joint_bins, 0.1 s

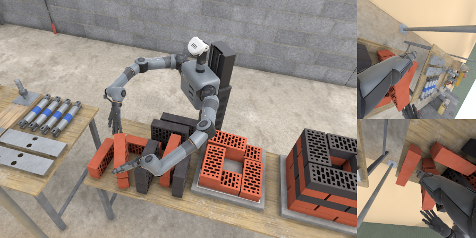R joints 87 34 -75 59 -74 41 5, 740 111 311, 76 65 -9, -26 17 -95, 27, tips 58 103 74, 33 142 97, 6 150 105, -23 150 90. L joints 75 77 -97 59 4 50 -122, 742 362 327, 45 -88 13, -43 -9 90, 28, tips 58 -103 74, 33 -142 96, 6 -153 101, -23 -156 79. Torso joints 475. Base. Camera 818 1200 1455, -32 -62 -72, -91 42 5

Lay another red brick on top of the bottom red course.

128 128 128 128 128 128 128 65 128 128 128 128 128 128 128 128 128 128 128 128 128 128 128 128 128 128 128 70 128 128 128 128 128 128 128 128 128 127 126 128 128 128 128 128
